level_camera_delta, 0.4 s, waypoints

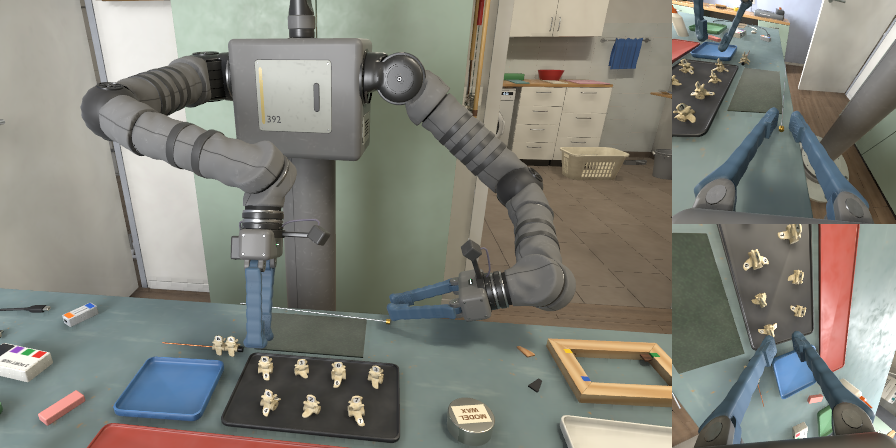R -119 413 549, -3 92 -40, -7 -40 -91, 26. L 112 449 681, -91 34 23, 25 0 97, 18. Camera 1291, 0 38 92, 100 0 0

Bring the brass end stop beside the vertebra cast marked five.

R493512504507494500500 L495516502500499500500
